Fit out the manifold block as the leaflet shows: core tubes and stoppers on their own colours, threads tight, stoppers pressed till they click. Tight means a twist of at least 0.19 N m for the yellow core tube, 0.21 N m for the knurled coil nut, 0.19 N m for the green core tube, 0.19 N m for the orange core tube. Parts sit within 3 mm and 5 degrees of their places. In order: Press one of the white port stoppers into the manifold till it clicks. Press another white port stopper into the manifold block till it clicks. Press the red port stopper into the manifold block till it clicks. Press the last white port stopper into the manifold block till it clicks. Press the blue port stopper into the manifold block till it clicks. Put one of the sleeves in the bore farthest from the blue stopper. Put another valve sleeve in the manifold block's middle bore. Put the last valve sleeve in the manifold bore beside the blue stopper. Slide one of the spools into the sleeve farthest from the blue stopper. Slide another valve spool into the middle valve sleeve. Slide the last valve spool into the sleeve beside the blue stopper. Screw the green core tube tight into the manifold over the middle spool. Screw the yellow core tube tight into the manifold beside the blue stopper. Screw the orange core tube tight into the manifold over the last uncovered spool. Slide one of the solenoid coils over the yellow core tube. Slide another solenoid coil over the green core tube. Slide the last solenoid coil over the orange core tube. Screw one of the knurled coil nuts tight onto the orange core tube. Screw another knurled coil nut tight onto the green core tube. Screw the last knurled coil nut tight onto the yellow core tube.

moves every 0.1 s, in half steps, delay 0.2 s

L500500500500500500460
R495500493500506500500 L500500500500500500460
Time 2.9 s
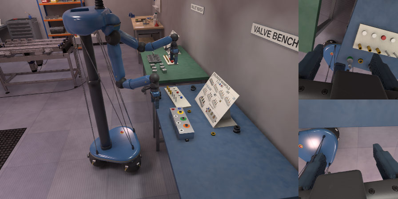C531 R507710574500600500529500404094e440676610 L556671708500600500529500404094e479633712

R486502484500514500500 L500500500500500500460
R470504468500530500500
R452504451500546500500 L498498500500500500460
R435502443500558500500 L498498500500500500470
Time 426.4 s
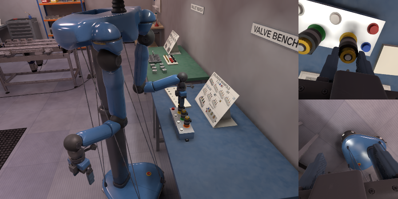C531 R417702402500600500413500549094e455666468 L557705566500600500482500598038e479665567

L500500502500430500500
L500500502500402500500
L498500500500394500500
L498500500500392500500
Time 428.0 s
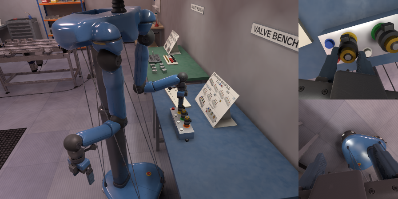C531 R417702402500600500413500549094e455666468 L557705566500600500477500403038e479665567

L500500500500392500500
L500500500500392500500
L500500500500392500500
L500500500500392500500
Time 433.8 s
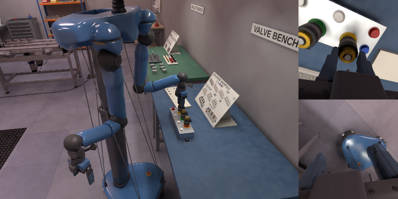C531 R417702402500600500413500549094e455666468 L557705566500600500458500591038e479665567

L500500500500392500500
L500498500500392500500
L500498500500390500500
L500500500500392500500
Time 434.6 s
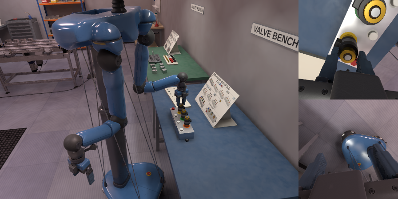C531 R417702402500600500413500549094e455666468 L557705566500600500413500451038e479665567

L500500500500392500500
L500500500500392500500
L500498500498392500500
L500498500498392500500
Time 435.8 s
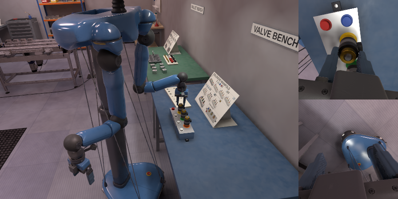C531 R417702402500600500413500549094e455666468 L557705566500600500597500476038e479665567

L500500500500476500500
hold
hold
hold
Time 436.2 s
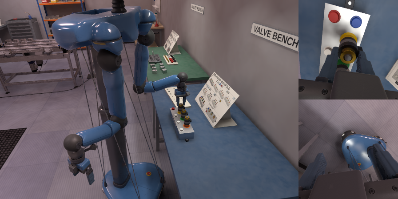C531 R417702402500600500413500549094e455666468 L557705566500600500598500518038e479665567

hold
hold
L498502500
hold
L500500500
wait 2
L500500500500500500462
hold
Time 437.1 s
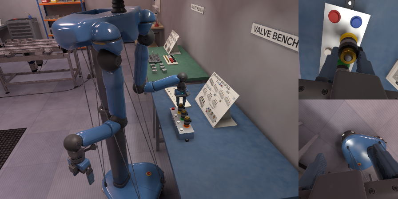C531 R417702402500600500413500549094e455666468 L557706566500600500598500518038e479665567

hold
hold
hold
hold
L498500500500522500500
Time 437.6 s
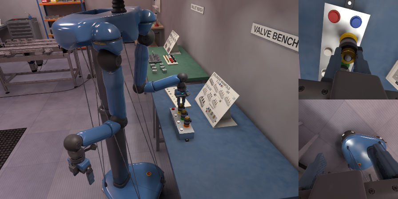C531 R417702402500600500413500549094e455666468 L557706566500600500598500518027e479665567

L498500500500564500500
L498500500500594500500
L498500500500602500500
L498500500500602500500
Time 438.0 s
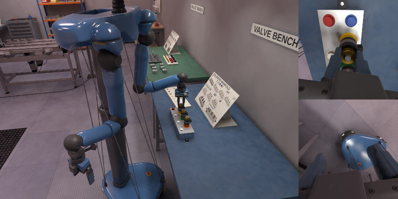C531 R417702402500600500413500549094e455666468 L557706566500600500599500486027e479665567

L498500500500602500500
L498500500500602500500
L498498500500602500500
L498498500500604500500
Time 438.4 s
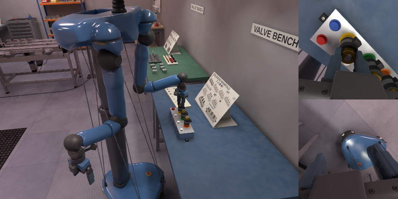C531 R417702402500600500413500549094e455666468 L557706566500600500560500420027e479665567

L498498500500604500500
L498498500500602500500
L498498500500602502500
L498498500500602502500
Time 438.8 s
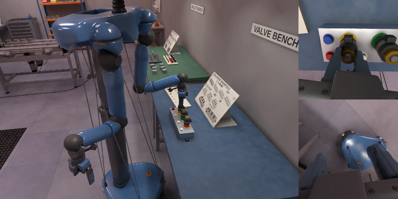C531 R418702402500600500413500549094e455666468 L557706566500600500486500401027e479665567

L498498500500602500500
L498498500500602500500
L498498502500602500500
L498498502500602500500
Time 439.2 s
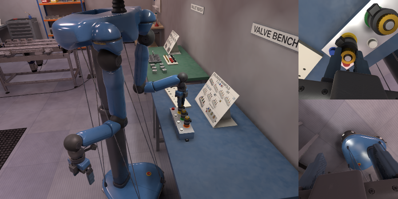C531 R418702402500600500413500549094e455666468 L557706566500600500420500440027e479665567

L498498500500602500500
L498498500500604500500
L498498502500604500500
L498498502500580500500
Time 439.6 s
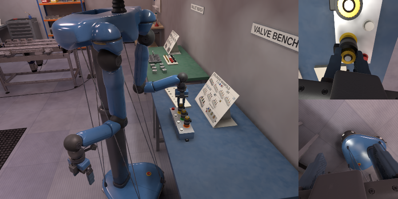C531 R418702402500600500413500549094e455666468 L557706566500600500401500514027e479665567

L498498500500538500500
L498498500
hold
hold
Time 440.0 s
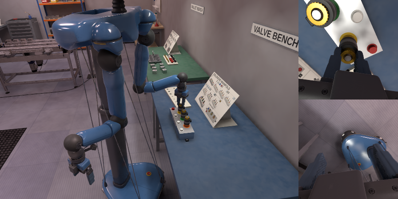C531 R418702402500600500413500549094e455666468 L557706566500600500417500556028e479665567

L498498500500516500500
L498498500500526500500
L498498502502518500500
L498498502502508500500
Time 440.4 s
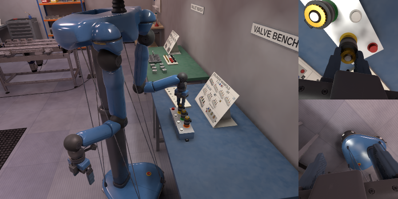C531 R418702402500600500413500549094e455666468 L557706566500600500421500562029e479665567

hold
hold
L498498500500500502527
hold
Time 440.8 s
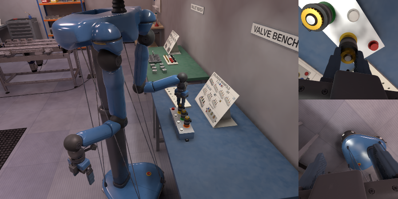C531 R418702402500600500413500549094e455666468 L557706566501600501425500566029e478665567

hold
hold
L500500500
hold
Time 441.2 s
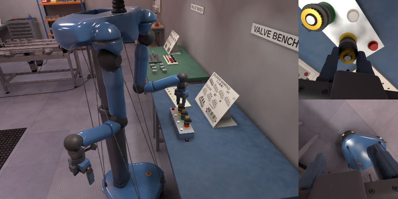C531 R417702402500600500413500549094e455666468 L557706566500600501425499566044e479665567

L502504502
L500510502
L500514500
L500512500
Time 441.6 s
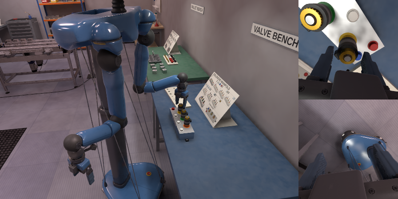C531 R417702402500600500413500549094e455666468 L557706566500600501425499566056e479665567

L500508500
hold
hold
hold
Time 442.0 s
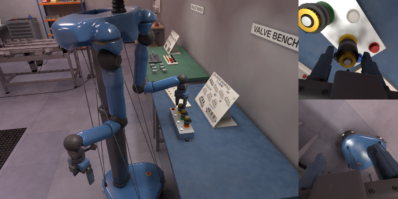C531 R417702402500600500413500549094e455666468 L557709566500600501425499566056e478665567

L500498500500500500497
L500498498
L500500498
hold
L500500500500500500497
hold
L500500500500500500497
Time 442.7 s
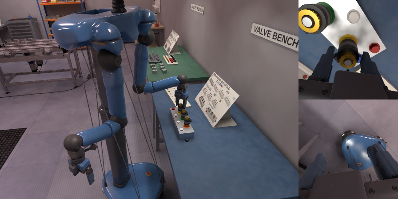C531 R417702402500600500413500549094e455666468 L557709565500600501425499566053e478665567

hold
L500500500500500500497
hold
L500498500500500500497
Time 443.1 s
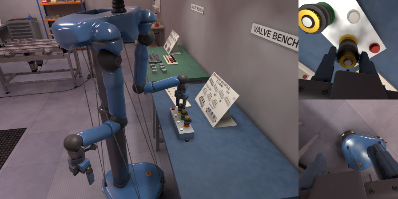C531 R417702402500600500413500549094e455666468 L557709565500600501425499566047e478665567

hold
L500500500500492498497
L500500500500484500500
L500500500500486500500
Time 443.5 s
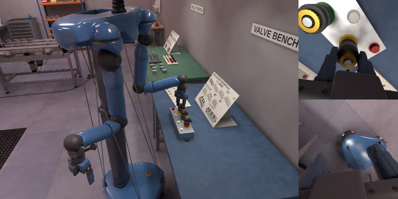C531 R417702402500600500413500549094e455666468 L557709565500600501425499566041e478665567

L500500500500494500500
hold
hold
L500500500500494500500
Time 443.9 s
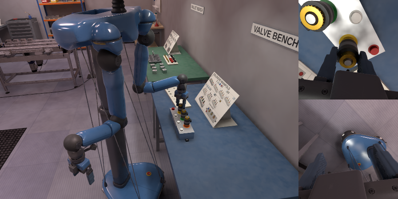C531 R417702402500600500413500549094e455666468 L557709565500600501420500560041e478665567

L500500500500488500500
hold
hold
L500500500500498500490
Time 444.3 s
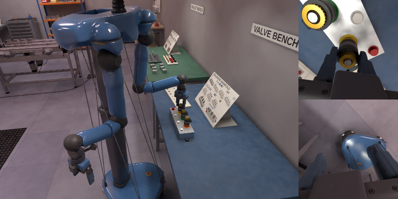C531 R417702402500600500413500549094e455666468 L557709565500600501417500556042e478665567

hold
hold
hold
hold
L500500500500498500500
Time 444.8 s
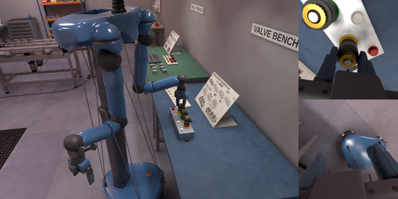C531 R417702402500600500413500549094e455666468 L557709565500600501417500556041e478665567

L500500500500492500500
L500500500500486500500
hold
hold
L500500500500496500540
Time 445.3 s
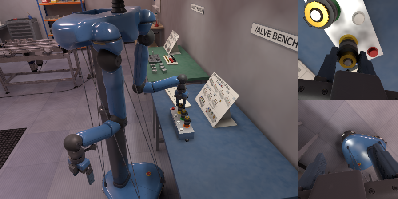C531 R417702402500600500413500549094e455666468 L557709565500600501414500551041e478665567

L500500500500496500540
L500500500500498500540
L500500500500498500540
L500500500500498500540
L500500500500500500532
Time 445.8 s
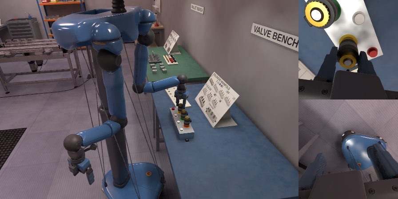C531 R417702402500600500413500549094e455666468 L557709565500600501414500551048e478665567

hold
hold
hold
hold
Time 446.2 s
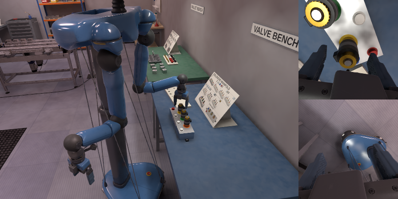C531 R417702402500600500413500549094e455666468 L557709565500600501414500551081e478665567

L500496500
L500482500
L500466500
L500460500
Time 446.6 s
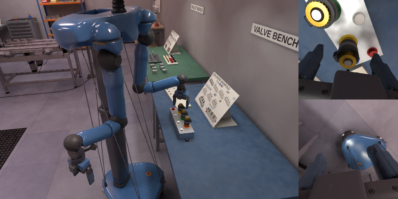C531 R417702402500600500413500549094e455666468 L557708565500600501414500550094e478665567

L502466502
L508480513
L519492527
L537502545
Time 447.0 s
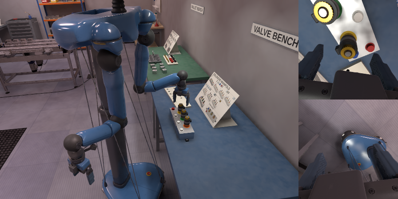C531 R417702402500600500413500549094e455666468 L557701565500600501414500551094e480665567

L550506563
L556506570
L554504567
L542502552
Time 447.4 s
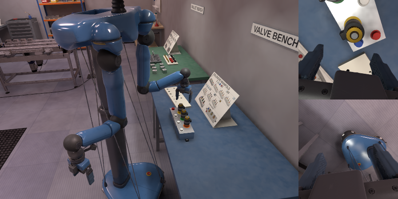C531 R417702402500600500413500549094e455666468 L564701575500600500414500551094e489666566

L526502534
L512500516
hold
hold
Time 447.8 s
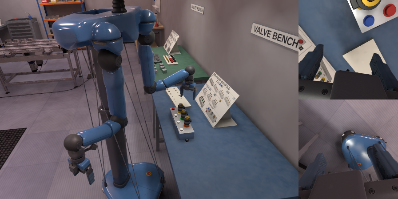C531 R418702402500600500413500549094e455666468 L574701586500600500414500551094e499666568

hold
hold
hold
hold
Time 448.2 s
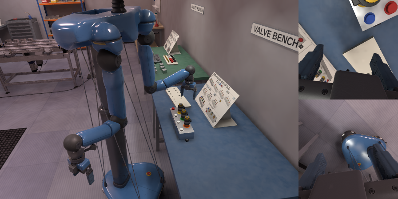C531 R417702402500600500413500549094e455666468 L574701587500600501414500551094e500666568

hold
hold
hold
hold
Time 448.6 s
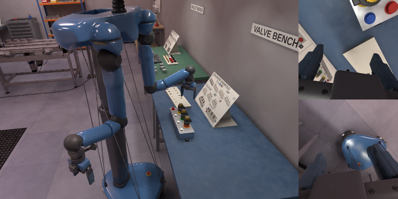C531 R417702402500600500413500549094e455666468 L574701587500600501414500551094e500666568

hold
hold
hold
hold
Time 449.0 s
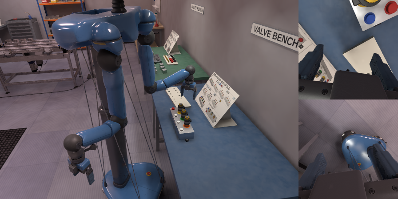C531 R417702402500600500413500549094e455666468 L574701587500600501414500551094e500666568

done
